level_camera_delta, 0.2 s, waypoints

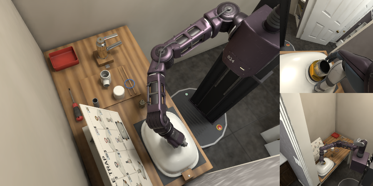R 199 895 219, 1 100 1, 91 -1 -42, 73, tips 13 -3 105, 20 82 106, 6 82 105, -8 34 55, -18 33 50. Camera 1021, 5 90 44, 100 -6 0

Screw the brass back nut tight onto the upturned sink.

R503500511499485501501t500500500i500500500m500500500r500500499l500500500
